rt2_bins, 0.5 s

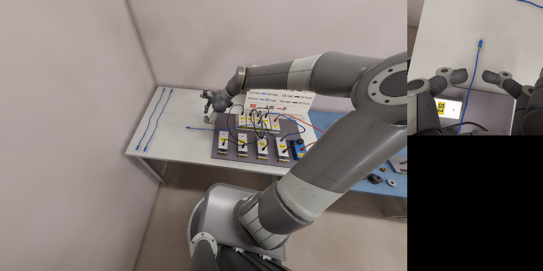R 494 271 982, -6 53 -84, 98 21 6, 23, tips 0 -24 158, 30 122 159, 0 22 160, -30 124 157. Base. Head 13 57. Camera 8 172 1545, 53 12 -84, 22 -98 0

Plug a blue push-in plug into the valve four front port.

0 133 173 60 135 131 78 216 128 128 128 128 128 128 128 128 128 128 128 128 128 128 128 128 128
